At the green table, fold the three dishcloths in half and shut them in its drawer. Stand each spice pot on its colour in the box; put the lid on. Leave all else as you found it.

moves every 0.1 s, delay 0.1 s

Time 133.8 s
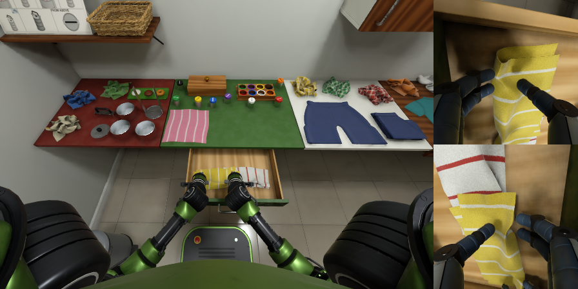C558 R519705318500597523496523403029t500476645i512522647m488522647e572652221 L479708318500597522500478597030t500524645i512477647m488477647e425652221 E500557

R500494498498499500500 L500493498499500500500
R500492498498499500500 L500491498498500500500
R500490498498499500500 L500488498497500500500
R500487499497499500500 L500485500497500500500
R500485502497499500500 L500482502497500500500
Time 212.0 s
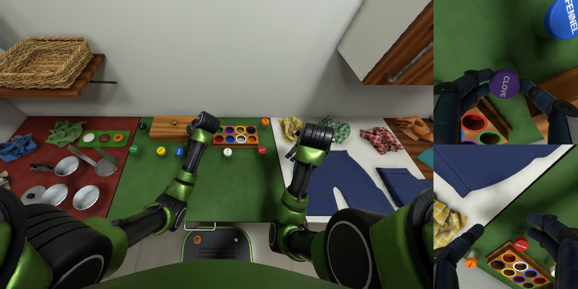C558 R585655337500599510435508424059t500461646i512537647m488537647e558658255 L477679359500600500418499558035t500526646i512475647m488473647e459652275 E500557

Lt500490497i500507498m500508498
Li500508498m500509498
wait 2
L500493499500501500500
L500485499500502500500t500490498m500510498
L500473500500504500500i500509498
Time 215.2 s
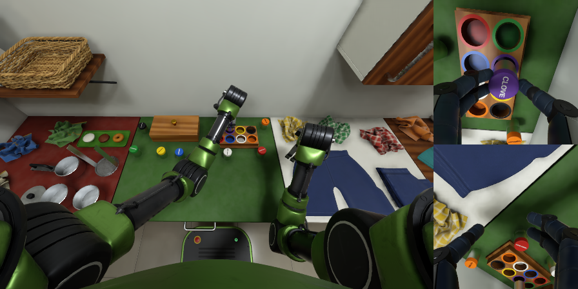C557 R585654338500599510436508424059t500461646i512537647m488537647e558656256 L518665390500600500500500600033t500524645i512475646m488474646e477632299 E500557

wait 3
L498499499
hold
hold
L499501499
L499504499
L499508499
L499510499
L499512499
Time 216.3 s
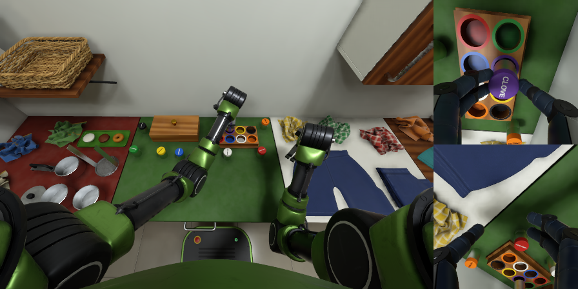C557 R585654338500599510436508424059t500461646i512537647m488537647e558656256 L518666390500600500500500600033t500524645i512475646m488474646e476632299 E500557

L499512499
L499512499
L499512499
L499510499
L499508499
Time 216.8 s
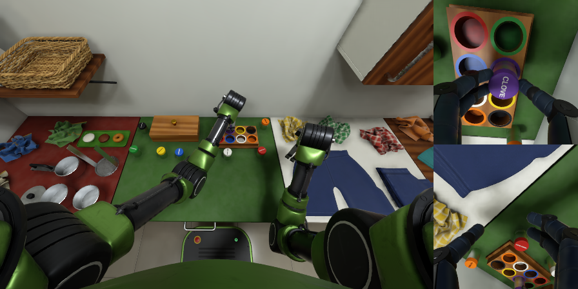C557 R585654338500599510436508424059t500461646i512537647m488537647e558656256 L518671390500600500500500600033t500524645i512475646m488474646e476633298 E500557

hold
hold
hold
hold
L500500499
L500501499
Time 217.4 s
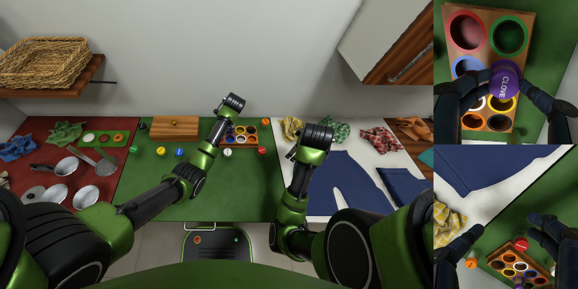C557 R585654338500599510436508424059t500461646i512537647m488537647e558656256 L518673390500600500500500600033t500524645i512475646m488474646e476634298 E500557

L499502499
L499501499
hold
hold
hold
hold
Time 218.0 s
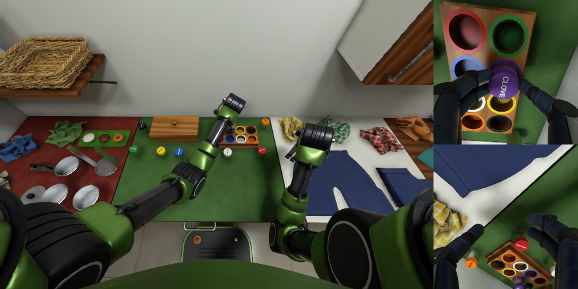C558 R585656337500599510435508424059t500461646i512537647m488537647e558658254 L518676388500600500500500600033t500524645i512475646m488474646e476635297 E500557

Lt500494499i500505499m500506499
Lt500499500i500500501m500500501
Lt500501500i500498500m500498500
Lt500502500i500497500m500497500
Lt500504499i500496499m500496499
Lt500510500i500492500m500493500
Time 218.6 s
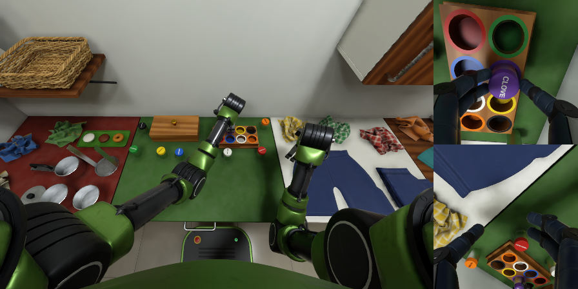C557 R585654339500599510436508424059t500461646i512537647m488537647e558656256 L518674390500600500500500600038t500527646i512472647m488471647e476634298 E500557

Lt500510500m500493500
Lt500507500m500496500
Li500497500
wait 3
L499493499t500501500i500498500m500498500
L499486499
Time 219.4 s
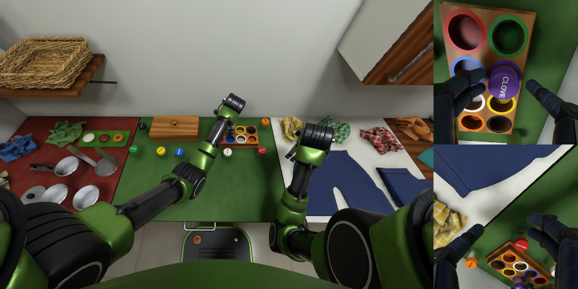C557 R585654338500599510436508424059t500461646i512537647m488537647e558656256 L518674390500600500500500600055t500537645i512464646m488465646e476634298 E500557

L499476499t500501500i500499500
L498469498
L493467496500499500500
L486470493500498500500
L473477489500496500500
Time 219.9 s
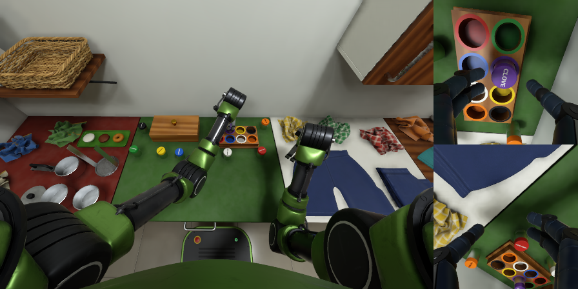C557 R585654338500599510436508424059t500461646i512537647m488537647e558656256 L518666389500600500499500600057t500538645i512463646m488463646e476633299 E500557

L462485484500494500500
L451492479500492501500
L444495476500490501500
L440498474499490500500
L439499473499490500500
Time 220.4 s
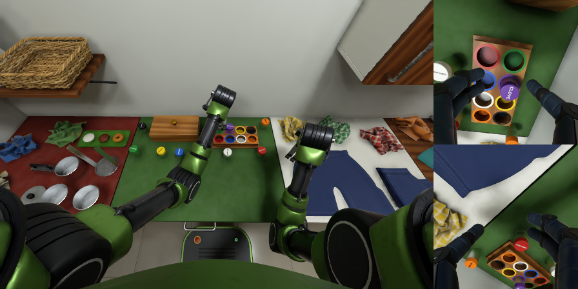C557 R585654338500599510436508424059t500461646i512537647m488537647e558656256 L503660384500600501491499600057t500538645i512463646m488463646e470638294 E500557

L439500473499490500500
L439499474500489500500
L439499474500489501500
L439499474500490501500
L439499473500490501500
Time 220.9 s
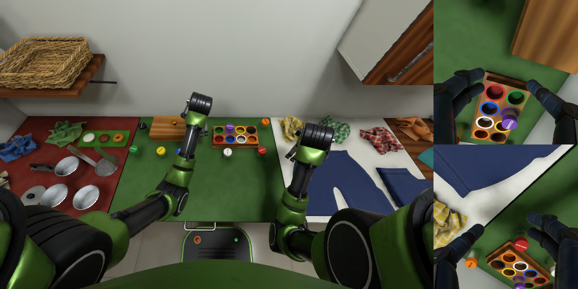C557 R585654339500599510436508424059t500461646i512537647m488537647e558656256 L480660374501600501477500597057t500538645i512463646m488463646e459646285 E500557

L439500473499490500500
L440500473499490500500
L440500474499490500500
L440500474500490501500
L440499474500489501500
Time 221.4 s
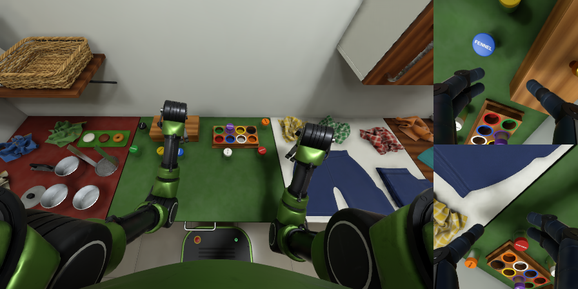C558 R585655337500599510435508424059t500461646i512537647m488537647e558658255 L457662363501600500465500594057t500538645i512463646m488463646e450653275 E500557

L442501474500490501500
L446503476500490500500
L456508480500492500500
L467512485
L480516490500497501500
